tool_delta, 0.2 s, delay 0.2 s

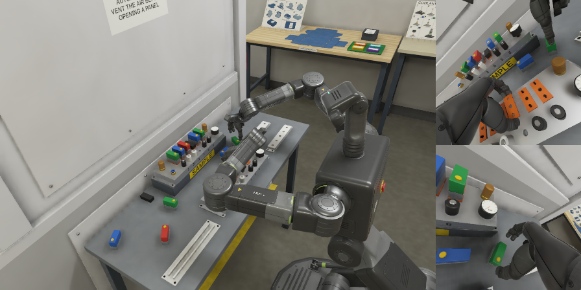R 39 897 1292, 0 100 0, -44 0 90, 70, tips 15 4 124, 24 89 126, 6 89 125, -10 40 66, -22 39 60. L 25 912 1063, 0 100 0, 83 0 -55, 54, tips 15 -11 124, 24 -80 125, 6 -80 125, -10 -43 56, -22 -42 51. Base. Camera 970, -3 60 80, 100 6 0

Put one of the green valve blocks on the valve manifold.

R502500506499500499499t500500500i500500500m500500500r500500499l500500500 L500500500500500500485t501488499i500505499m500506499r500500500l500500500 B500500500
